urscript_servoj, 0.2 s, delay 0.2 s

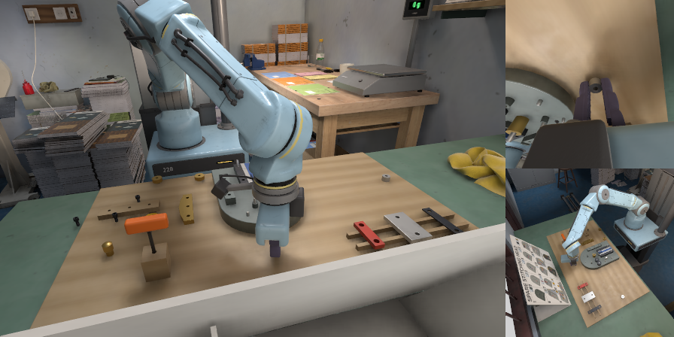R joints 3 57 32 74 -50 68 -53, 671 154 35, 0 1 -100, 93 -36 0, 16. Torso joints 506. Camera 1021 46 349, -88 19 -44, 23 97 -4
servoj([0.0461, 0.9948, 0.5612, 1.2900, -0.8722, 1.1794, -0.9315])
rq_move(199)
set_torso([0.506])

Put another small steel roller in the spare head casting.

servoj([-0.0016, 0.8126, 0.5285, 1.5175, -0.7607, 1.0979, -0.4881])
rq_move(255)
